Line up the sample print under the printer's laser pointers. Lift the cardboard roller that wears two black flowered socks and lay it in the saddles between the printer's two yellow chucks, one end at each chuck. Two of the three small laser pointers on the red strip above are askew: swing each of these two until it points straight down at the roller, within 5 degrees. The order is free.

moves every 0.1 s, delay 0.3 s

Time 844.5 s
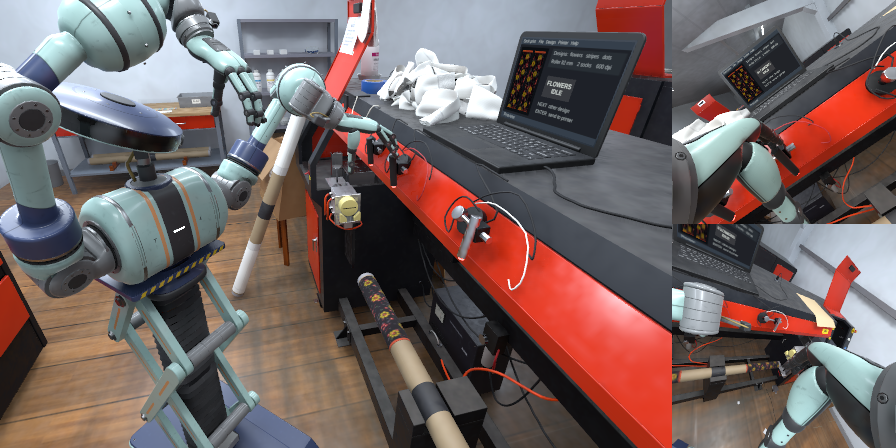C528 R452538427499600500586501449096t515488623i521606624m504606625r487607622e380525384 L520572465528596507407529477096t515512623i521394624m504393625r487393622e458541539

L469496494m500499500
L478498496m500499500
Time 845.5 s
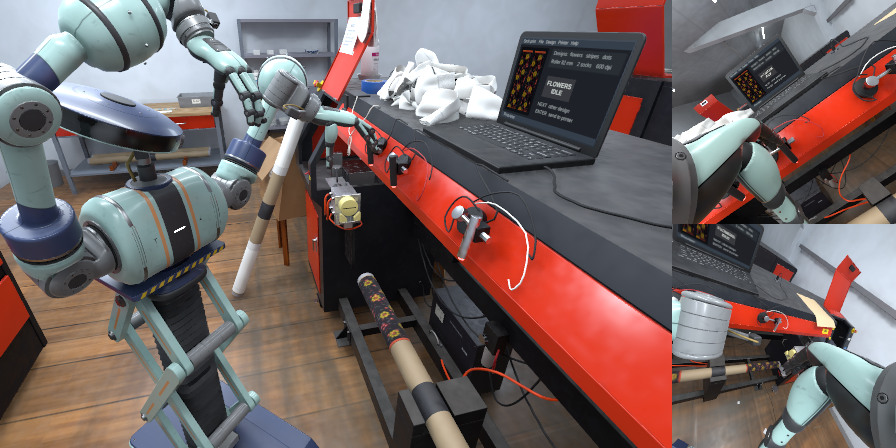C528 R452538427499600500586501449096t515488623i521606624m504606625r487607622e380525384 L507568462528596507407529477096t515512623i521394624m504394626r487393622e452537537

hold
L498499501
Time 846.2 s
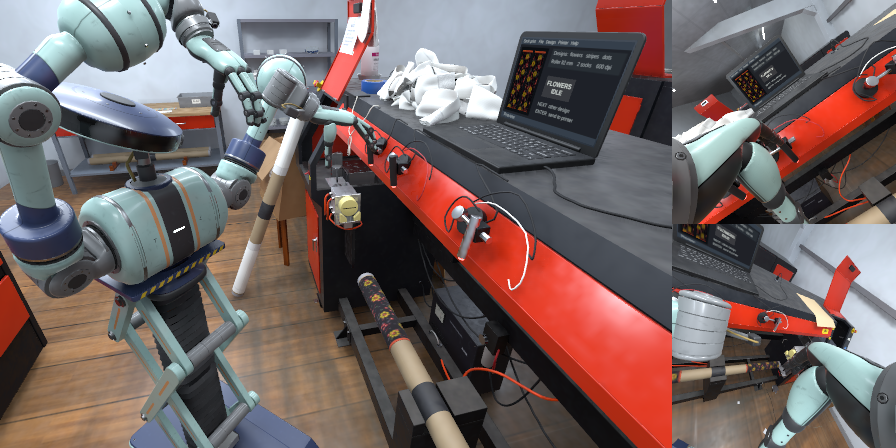C528 R452538427499600500586501449096t515488623i521606624m504606625r487607622e380525384 L506568462528596507407529477096t515512623i521394624m504394626r487393622e452537537

R498508501e509514498 L499508501e509510489
R498512501e509518498 L499511501e508513489
R499514501e509519497 L498513501e507514489
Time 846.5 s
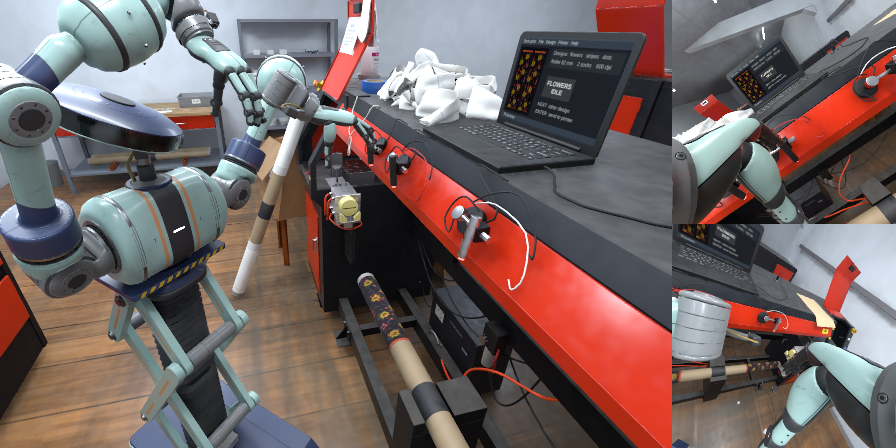C528 R452539427499600500586501449096t515488623i521606624m504606625r487607622e380525384 L506569462528596507407529477096t515512623i521394624m504394626r487393622e452538537

R499517501e510522497 L498517501e507517489
R498520501e510524496 L498520501e507519489
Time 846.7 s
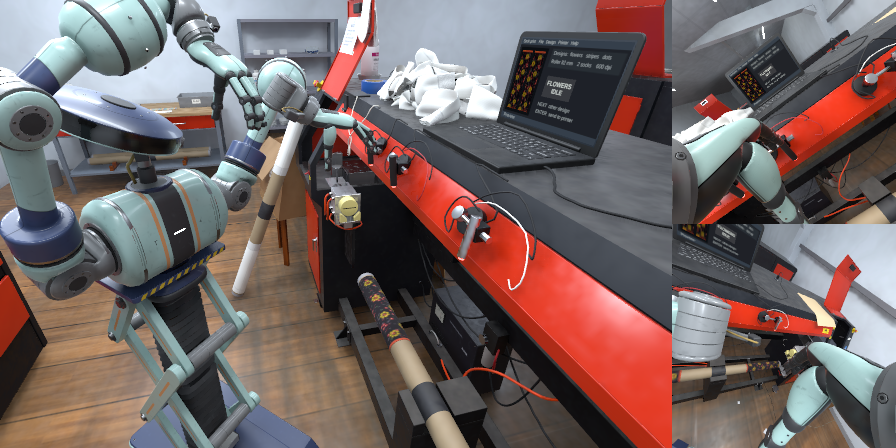C528 R452541427499600500586501449096t515488623i521606624m504606625r487607622e380528384 L507571462528596507407529477096t515512623i521394624m504394626r487393622e453541537

R498523501e509525495 L499523501e508520490
R498525501e509525494 L499525501e509520490
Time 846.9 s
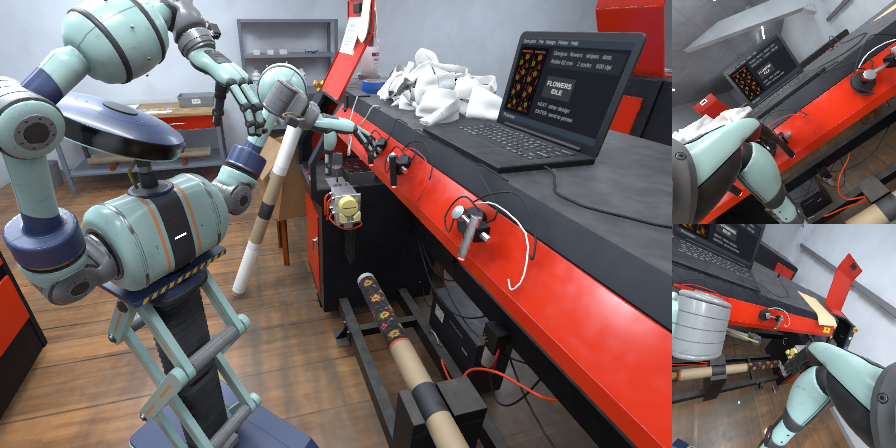C528 R452545427499600500586501449096t515488623i521606624m504606625r487607622e380532384 L506575462528596507407529477096t515512623i521394624m504394626r487393622e452545537

R499522501e509524495 L498522501e508520490
R499520501e509524496 L498519501e507519489
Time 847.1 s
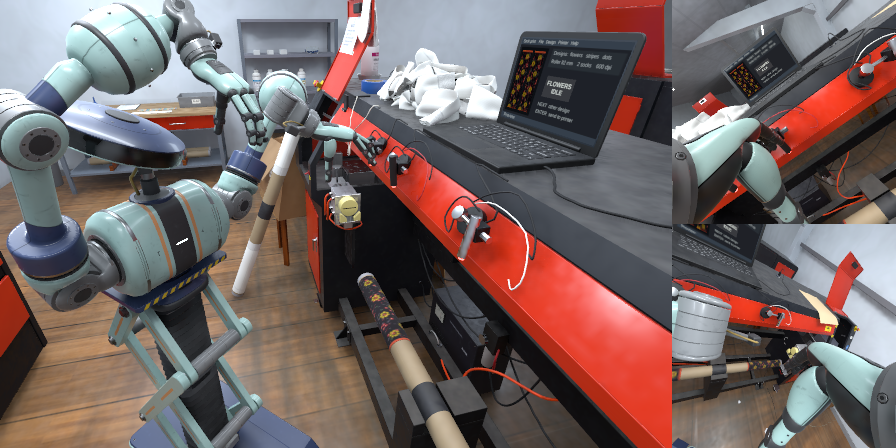C528 R452549427499600500586501449096t515488623i521606624m504606625r487607622e380534384 L506578462528596507407529477096t515512623i521394624m504394626r487393622e452547537

R498519501e509524497 L498518501e507519489
R498519501e508524497 L499519501e507519489
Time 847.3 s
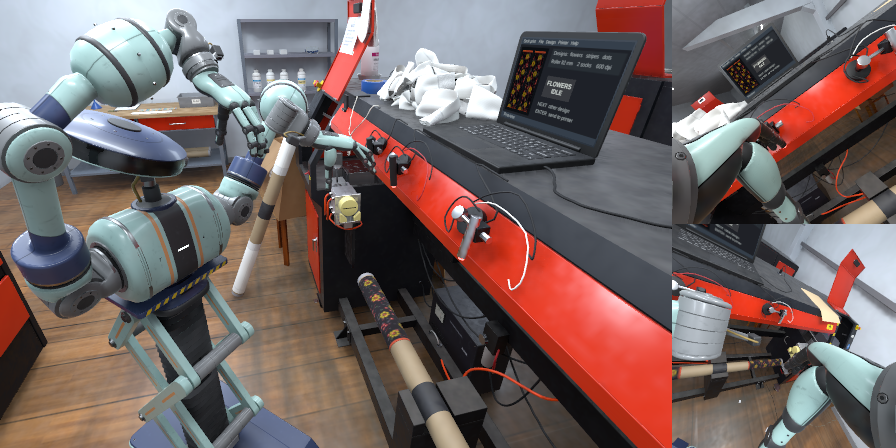C528 R452556427499600500586501449096t515488623i521606624m504606625r487607622e380541383 L507586462528596507407529477096t515512623i521394624m504394626r487393622e453554537

R498519501e508524497 L499519500e507519490
R499519501e509524497 L499519501e508519490
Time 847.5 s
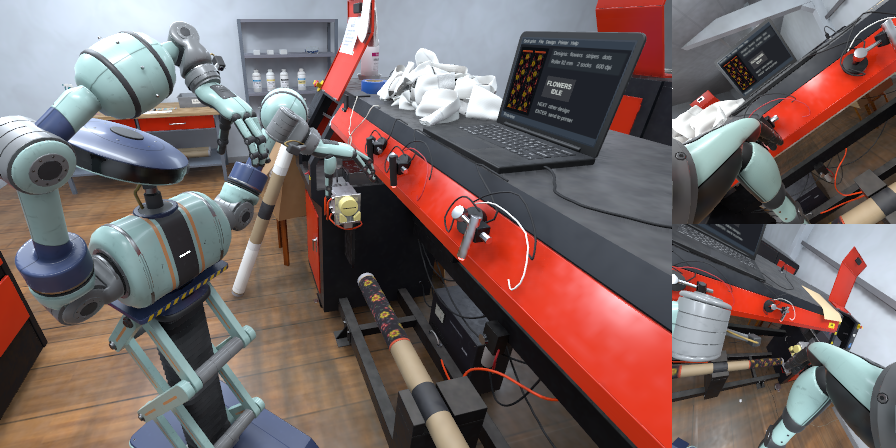C528 R452560427499600500586501449096t515488623i521606624m504606625r487607622e380546383 L506590462528596507407529477096t515512623i521394624m504394626r487393622e453558537

R499520500e509524496 L498520501e508519490
R499519501e509523496 L498520501e507519490
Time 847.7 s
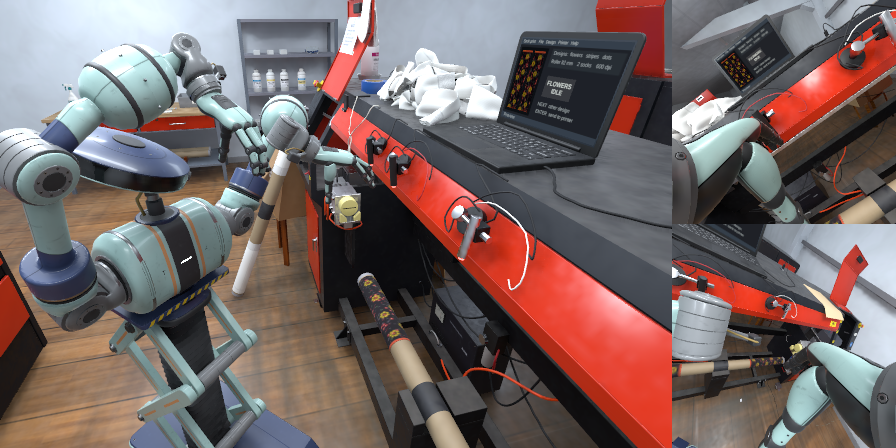C528 R452565427499600500586501449096t515488623i521606624m504606625r487607622e380550383 L507594462528596507407529477096t515512623i521394624m504394626r487393622e453563537

R498518501e508523497 L498518501e507519490
R498520501e508523497 L499519501e507519490
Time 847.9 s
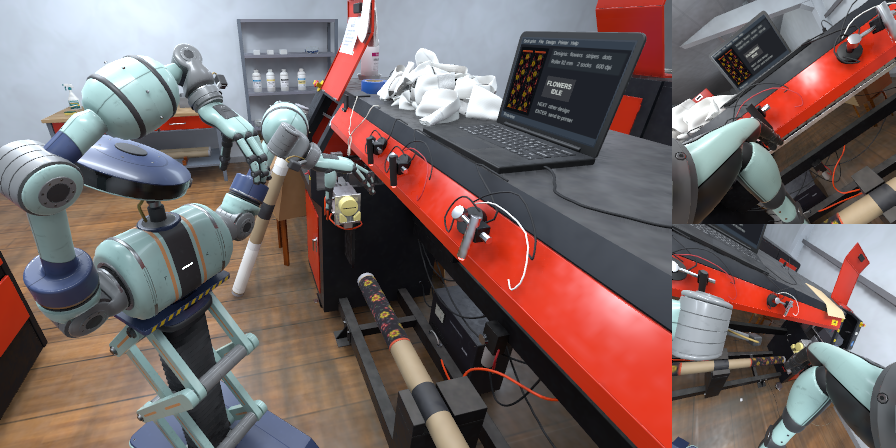C528 R452569427499600500586501449096t515488623i521606624m504606625r487607622e380555383 L507599462528596507407529477096t515512623i521394624m504394626r487393622e453567537

R498520501e508524496 L499520501e507519490
R499519501e509524497 L499519501e507519490
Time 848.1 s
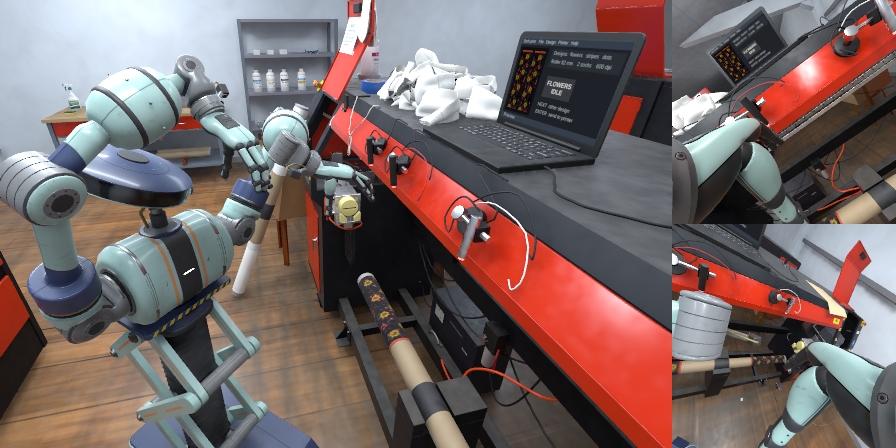C528 R452573427499600500586501449096t515488623i521606624m504606625r487607622e380559383 L506603462528596507407529477096t515512623i521394624m504394626r487393622e453572537

R499518500e509524497 L498518501e507519490
R499521500e508524496 L498520501e507520491
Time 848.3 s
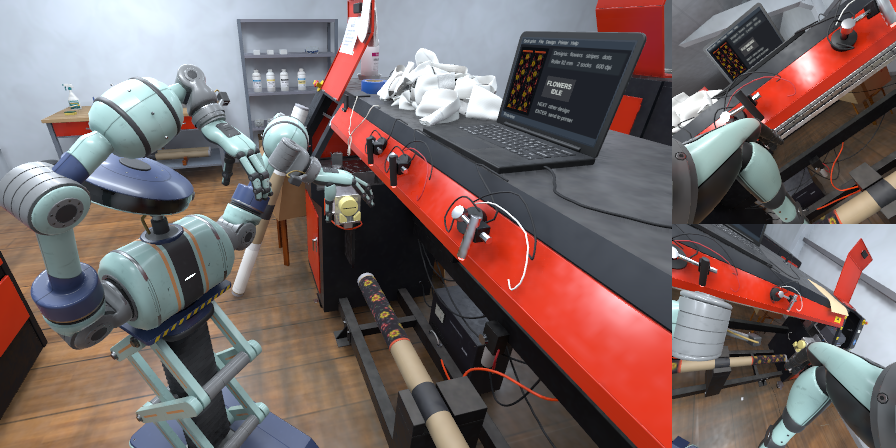C528 R452578427499600500586501449096t515488623i521606624m504606625r487607622e380564383 L506608462528596507407529477096t515512623i521394624m504394626r487393622e453576537

R498521501e508524497 L499520501e507520490
R498519501e508524498 L499519501e507520490
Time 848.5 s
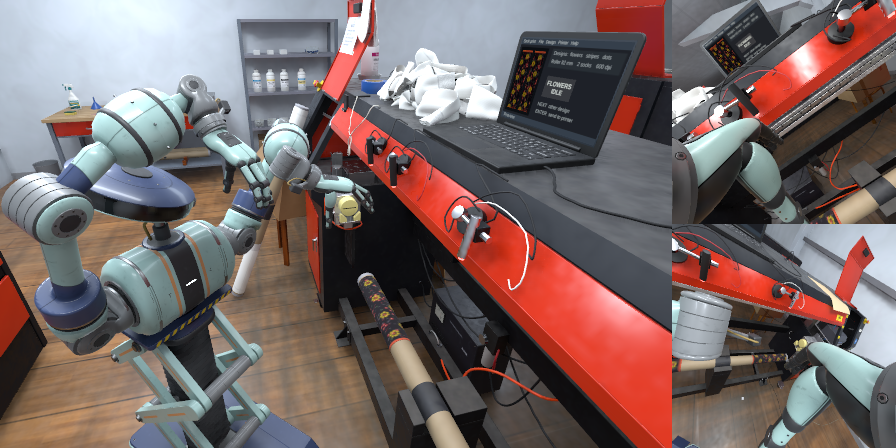C528 R452582427499600500586501449096t515488623i521606624m504606625r487607622e380568383 L507612462528596507407529477096t515512623i521394624m504394626r487393622e453580537

R499520501e508524497 L498521501e507520490
R499521501e508524496 L498521500e507520491
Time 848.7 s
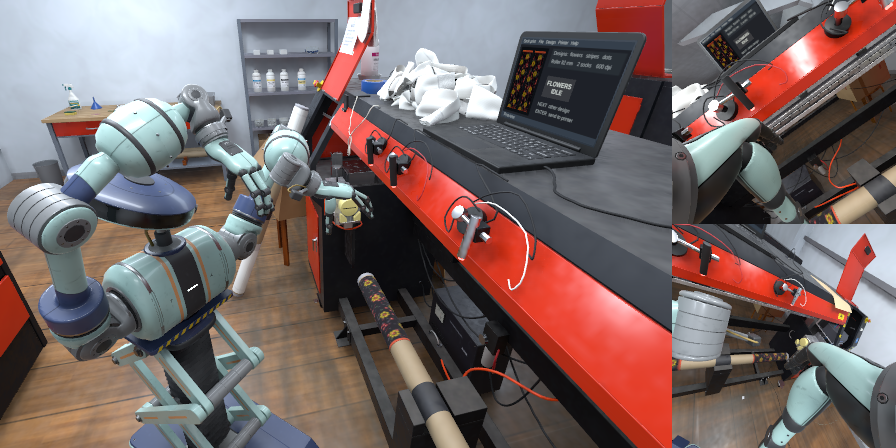C528 R452587427499600500586501449096t515488623i521606624m504606625r487607622e380573383 L506616462528596507407529477096t515512623i521394624m504394626r487393622e453585537

R499520501e508524497 L499520500e507520491
R499521501e508524496 L499520501e507520491
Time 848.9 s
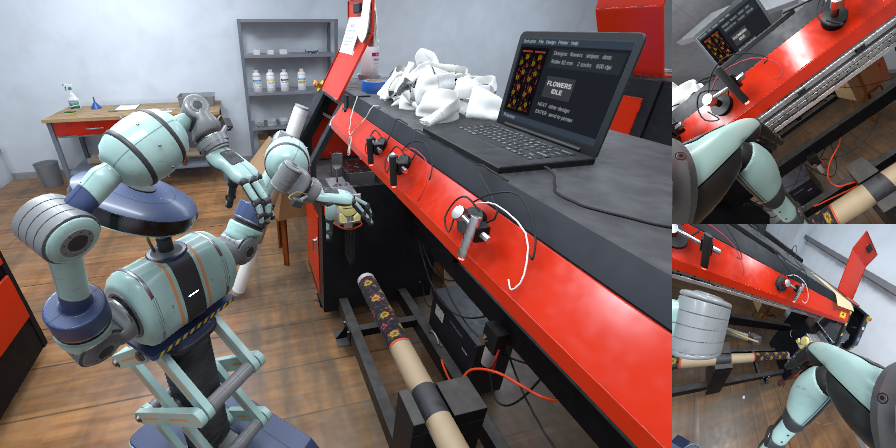C528 R452591427499600500586501449096t515488623i521606624m504606625r487607622e380577383 L506621462528596507407529477096t515512623i521394624m504394626r487393622e453590537

R498520501e508524496 L499520501e507520491
R498519501e508524497 L499519501e506519491
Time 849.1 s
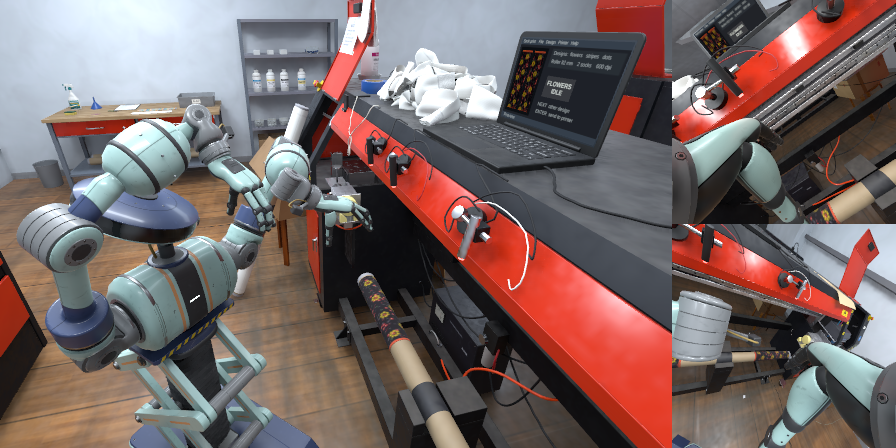C528 R452596427499600500586501449096t515488623i521606624m504606625r487607622e380582383 L506626462528596507407529477096t515512623i521394624m504394626r487393622e453594537

R499520500e508524497 L499520501e506520491
R499521500e508524496 L498521501e507520491
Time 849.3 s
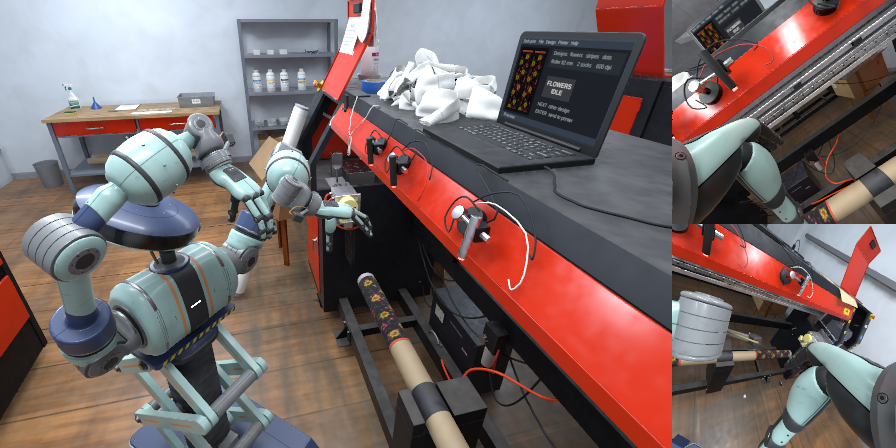C528 R452601427499600500586501449096t515488623i521606624m504606625r487607622e380586383 L506630462528596507407529477096t515512623i521394624m504394626r487393622e453599537

R499520501e508524497 L498520501e507520491
R499519501e508524497 L499519501e506520491
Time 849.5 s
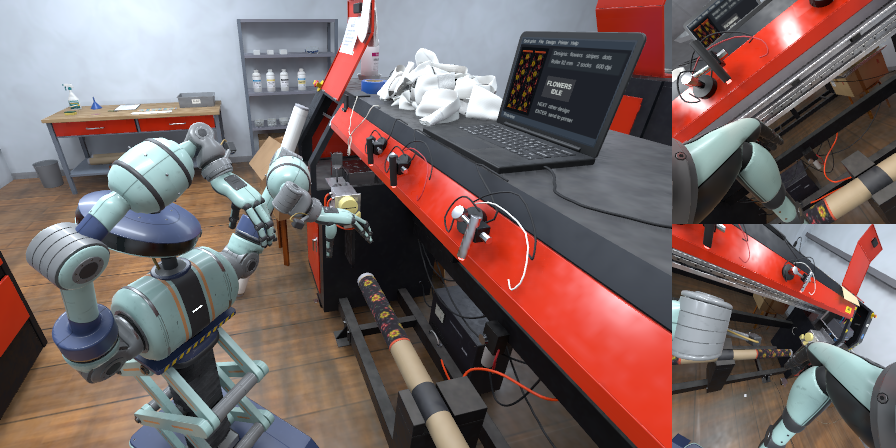C528 R452605427499600500586501449096t515488623i521606624m504606625r487607622e380591383 L507634462528596507407529477096t515512623i521394624m504394626r487393622e453603537

R498520501e508524497 L499519501e506520491
R498521501e507524496 L499521501e507520491
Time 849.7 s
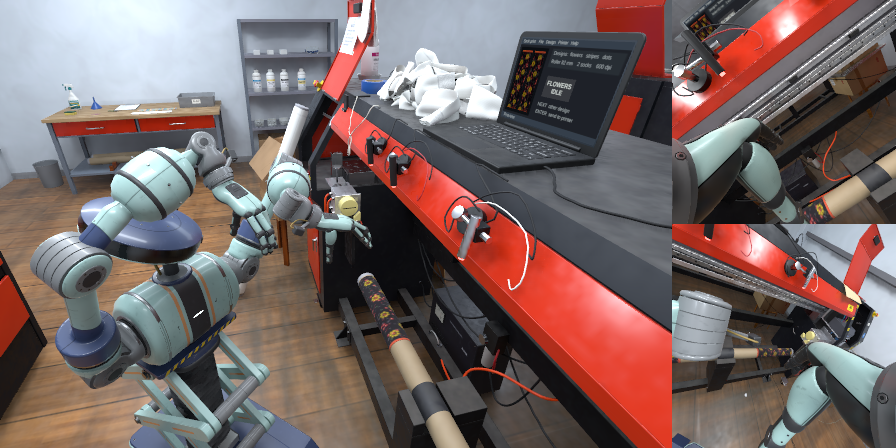C528 R452609427499600500586501449096t515488623i521606624m504606625r487607622e380595383 L506639462528596507407529477096t515512623i521394624m504394626r487393622e453608537

R499520501e507523497 L499520500e507520491
R499520501e507523497 L499520500e506519491
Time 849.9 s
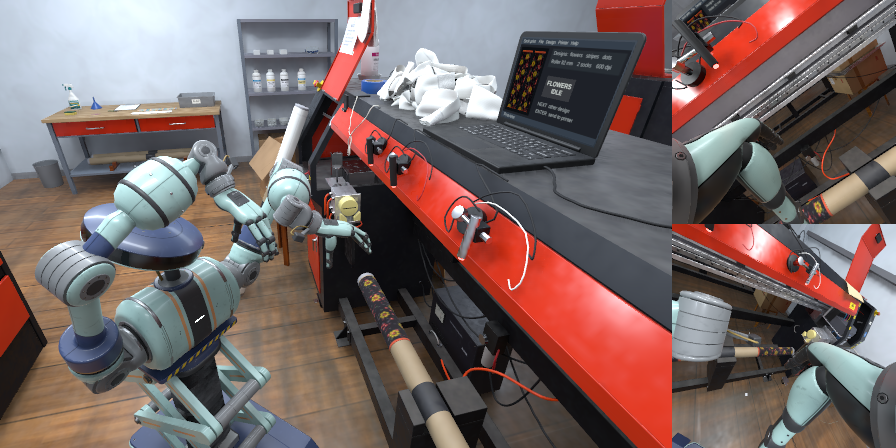C528 R452614427499600500586501449096t515488623i521606624m504606625r487607622e381600383 L506644462528596507407529477096t515512623i521394624m504394626r487393622e453612537

R499520501e508523497 L498519501e506519492
R499518500e508523497 L498518501e506519492
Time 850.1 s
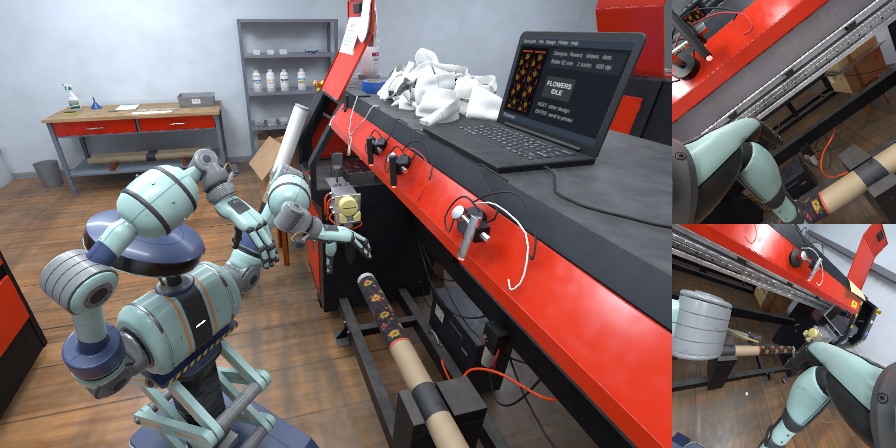C528 R451619427499600500586501449096t515488623i521606624m504606625r487607622e380604383 L506648462528596507407529477096t515512623i521394624m504394626r487393622e453617537

R499518500e507523497 L499518501e506519492
R499519501e507523498 L499519501e506519492
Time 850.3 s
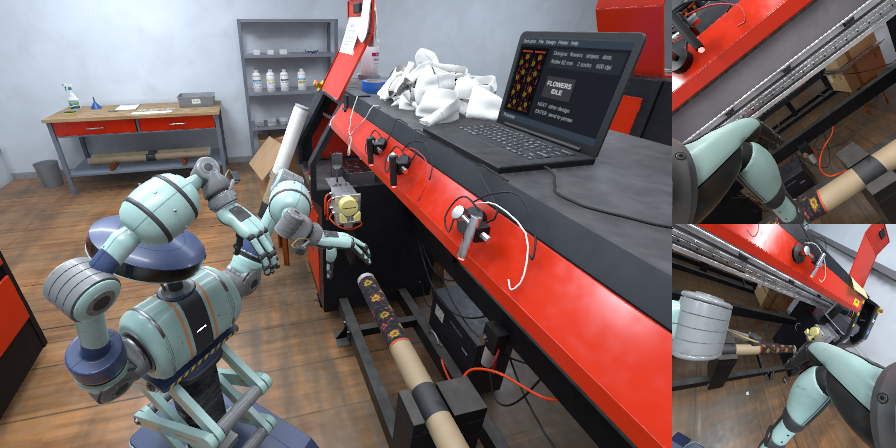C528 R452622427499600500586501449096t515488623i521606624m504606625r487607622e380606383 L507652462528596507407529477096t515512623i521394624m504394626r487393622e453619537

R499519501e507523498 L499518501e506519492
R499516501e508523498 L499516501e506519492
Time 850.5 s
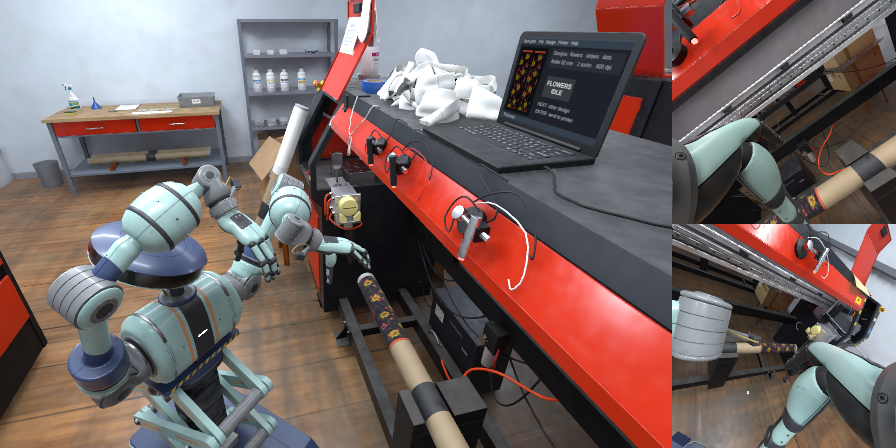C528 R452627427499600500586501449096t515488623i521606624m504606625r487607622e381613383 L506657462528596507407529477096t515512623i521394624m504394626r487393622e453625537

R498514501e508522500 L499514501e505518491
R499511501e507518499 L499511500e505514491
